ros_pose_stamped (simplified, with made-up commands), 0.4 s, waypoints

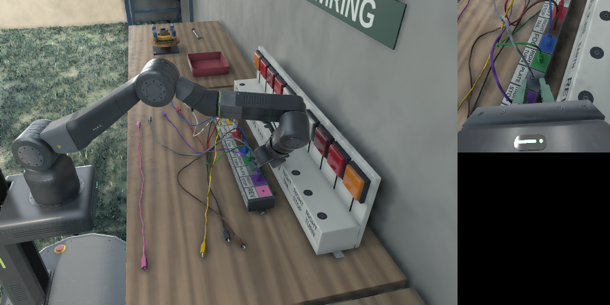R 697 -148 853, -24 52 -82, 91 41 0, 24. Base. Camera 407 -982 1520, 19 79 -58, 97 -23 0
pose: {position: {x: 0.6966, y: -0.1482, z: 0.8531}, orientation: {x: -0.518, y: -0.802, z: -0.161, w: 0.251}}
gripper: {position: 0.0244}
base: {forward: 0.0000, left: 0.0000, turn_left: 0.000}

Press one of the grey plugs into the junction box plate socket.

pose: {position: {x: 0.6614, y: -0.1833, z: 0.9180}, orientation: {x: -0.560, y: -0.808, z: -0.104, w: 0.150}}
gripper: {position: 0.0245}
